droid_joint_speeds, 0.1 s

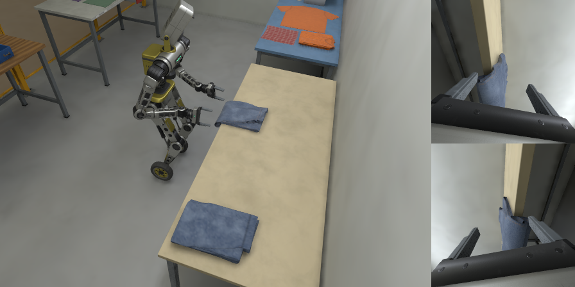R joints -24 22 -29 114 -93 -30 -4, 394 -145 836, 100 9 -3, -1 -27 -96, 105. L joints -26 16 -22 114 -98 -20 -2, 400 148 835, 99 -12 -3, 0 -27 96, 105. Torso joints 408. Base. Camera 863 -1660 2205, -18 67 -72, 95 31 4

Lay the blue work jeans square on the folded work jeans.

[0.07, -0.13, -0.09, -0.13, -0.06, -0.05, 0.15, 0.04, 0.26, 0.26, -0.44, -0.14, 0.29, -0.49, 0.08, 0.05, 0.006, 0.000, 0.000, 0.00]
